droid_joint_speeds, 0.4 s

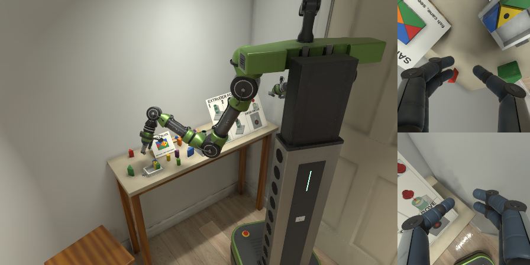R joints -12 -4 145 14 -82 108, 520 -158 1066, 72 -26 -64, -34 -94 0, 28, tips 0 -23 145, 12 22 147, -12 22 147. L joints 63 18 104 -29 -105 -92, 306 703 925, 33 19 -93, -87 43 -22, 29, tips 0 23 145, 12 -23 147, -12 -23 147. Torso joints 603. Base. Camera -1005 622 1791, 85 -14 -51, -19 -98 -3

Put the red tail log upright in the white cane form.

[0.00, 0.00, 0.00, 0.00, 0.00, 0.00, 0.78, 0.000, 0.000, 0.000, 0.000, 0.000, 0.000, 0.000, 0.000, 0.000, 0.17, -0.17, 0.06, 0.73, 0.12, 1.41, 0.78, 0.000, 0.000, 0.000, 0.000, 0.000, 0.000, 0.000, 0.000, 0.000, 0.000, 0.000, 0.000, 0.000]
